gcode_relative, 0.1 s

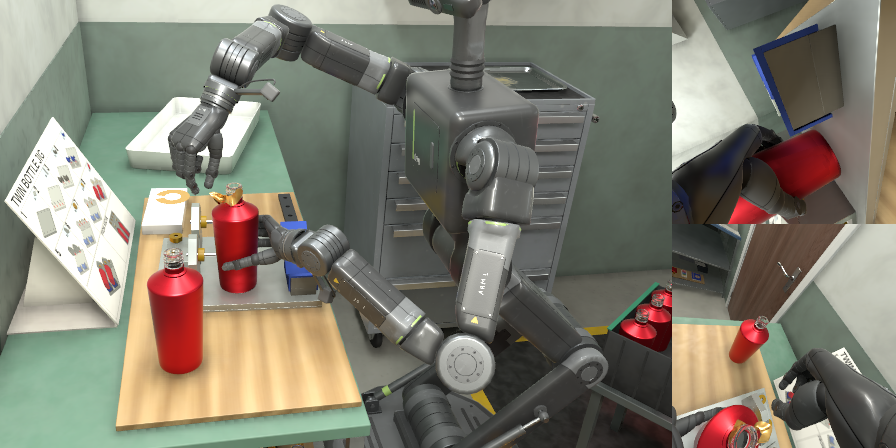R 532 82 261, 0 0 -100, 76 65 0, 6, tips 15 31 124, 16 62 125, 6 44 74, -10 40 66, -22 39 60. L 475 50 96, 91 -25 -33, 28 96 2, 69, tips 15 -1 125, 21 -86 126, 4 -85 126, -12 -85 122, -28 -101 104. Base. Camera 554 1194 762, -21 -86 -46, -98 21 5

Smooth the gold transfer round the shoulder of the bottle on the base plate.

T1 G91 G1 X-0.2 Y-1.0 Z0.9 A0.5 B-0.4 C0.5 S6.8
T2 G91 G1 X-0.5 Y-0.2 Z1.5 A-0.1 B0.1 C-0.2 S54.5
